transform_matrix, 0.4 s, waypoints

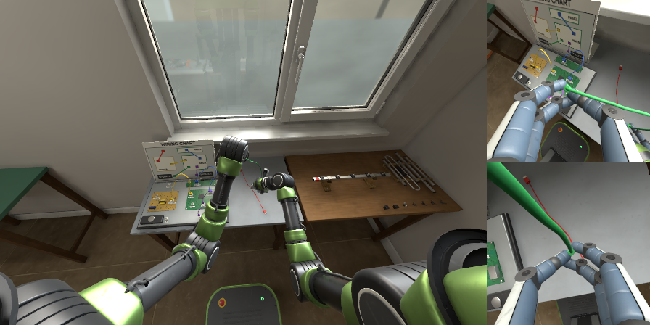R 601 -129 893, 37 2 -93, -19 -98 -10, 0, tips 0 -5 143, 12 12 148, -12 -2 142. L 607 42 1117, 39 48 -79, 44 -85 -30, 0, tips 0 6 142, 12 -12 147, -12 4 142. Base. Camera 113 -7 1668, 67 -5 -74, -7 -100 0
right matrix: 0.908 -0.188 0.373 0.601 -0.213 -0.977 0.024 -0.129 0.360 -0.101 -0.927 0.893; gripper: 0.000; thumb: 0.000 -0.005 0.143; index: 0.012 0.012 0.148; middle: -0.012 -0.002 0.142
left matrix: 0.811 0.435 0.391 0.607 0.227 -0.850 0.476 0.042 0.539 -0.297 -0.788 1.117; gripper: 0.000; thumb: 0.000 0.006 0.142; index: 0.012 -0.012 0.147; middle: -0.012 0.004 0.142
base: 0.000 0.000 0.000

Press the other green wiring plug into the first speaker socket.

right matrix: 0.841 -0.416 0.345 0.568 -0.402 -0.908 -0.113 -0.073 0.361 -0.044 -0.932 0.924; thumb: 0.000 0.016 0.131; index: 0.012 -0.023 0.127; middle: -0.012 -0.015 0.134
left matrix: 0.836 0.418 0.355 0.549 0.312 -0.895 0.318 0.145 0.451 -0.155 -0.879 1.060; thumb: 0.000 -0.018 0.127; index: 0.012 0.016 0.133; middle: -0.012 0.015 0.135
